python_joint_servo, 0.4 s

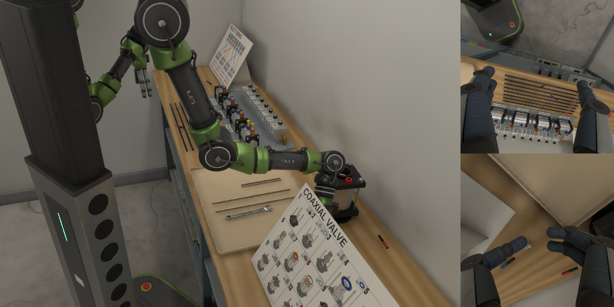R joints 44 12 72 -35 -99 -56, 349 -576 900, 6 -11 -99, 97 24 3, 27, tips 0 -23 129, 12 22 130, -12 21 130. L joints 7 -6 130 -34 -99 -135, 414 320 1123, 0 0 -100, 42 91 0, 126, tips 0 75 145, 12 -74 147, -12 -74 147. Torso joints 817. Base. Camera -518 -900 1780, 65 52 -55, 63 -78 1
right.servo_j([0.772, 0.209, 1.252, -0.616, -1.735, -0.984])
right.gripper.move(0.027)
right.move_thumb(0.000, -0.023, 0.129)
right.move_index(0.012, 0.022, 0.130)
right.move_middle(-0.012, 0.021, 0.130)
left.servo_j([0.117, -0.097, 2.276, -0.586, -1.730, -2.353])
left.gripper.move(0.126)
left.move_thumb(0.000, 0.075, 0.145)
left.move_index(0.012, -0.074, 0.147)
left.move_middle(-0.012, -0.074, 0.147)
torso.move(0.817)
base.move(0.000, 0.000, 0.000)

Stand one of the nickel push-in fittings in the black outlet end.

right.servo_j([0.849, 0.217, 1.232, -0.709, -1.337, -1.654])
right.gripper.move(0.028)
